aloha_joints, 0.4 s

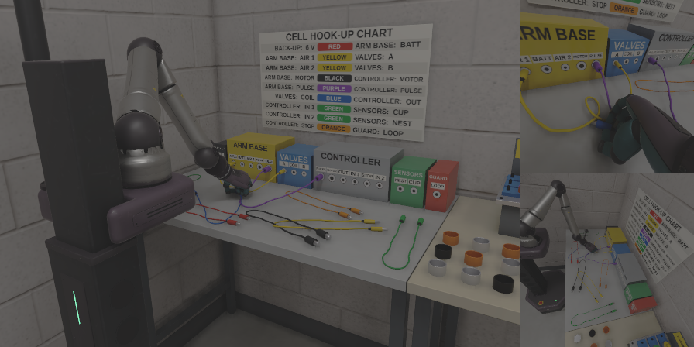R joints -42 59 -31 119 4 -31 80, 540 87 2, 32 37 -88, 75 -66 0, 4, tips 18 33 106, 18 61 108, 7 43 74, -10 40 66, -21 39 60. Torso joints 694. Base. Camera -580 -785 509, 79 54 -29, 56 -83 -4
[-0.726, 1.027, -0.537, 2.083, 0.079, -0.547, 1.390, 0.04, 0.018, 0.033, 0.106, 0.018, 0.061, 0.108, 0.007, 0.043, 0.074, -0.010, 0.040, 0.066, -0.021, 0.039, 0.060, 0.694, 0.000, 0.000, 0.000]

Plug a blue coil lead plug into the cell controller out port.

[-0.735, 1.042, -0.533, 2.084, 0.094, -0.555, 1.390, 0.04, 0.018, 0.032, 0.106, 0.018, 0.059, 0.108, 0.007, 0.043, 0.074, -0.010, 0.040, 0.066, -0.021, 0.039, 0.059, 0.694, 0.000, 0.000, 0.000]
